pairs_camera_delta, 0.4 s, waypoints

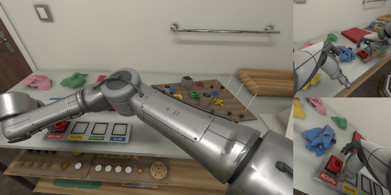R -402 106 622, 1 75 66, 5 -66 75, 85, tips 10 0 134, 26 101 135, 7 102 136, -11 43 71. L -621 68 520, 48 76 45, -30 62 -73, 104, tips 9 10 133, 25 -112 135, 7 -113 135, -11 -113 131. Base. Head -15 40. Camera 536, 0 -77 -64

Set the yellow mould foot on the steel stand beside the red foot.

R: position x=+124 y=-69 z=-2 rotation rx=-0.6 ry=-1.1 rz=-1.1 grip=+1 thumb thumb_x=+0 thumb_y=+0 thumb_z=+0 index index_x=+0 index_y=+0 index_z=+0 middle middle_x=+0 middle_y=+0 middle_z=+0 ring ring_x=+0 ring_y=+0 ring_z=+0 | L: position x=+1 y=+0 z=+0 rotation rx=+0.0 ry=-0.1 rz=+0.1 | base forward=+0 left=+0 turn_left=+0.0
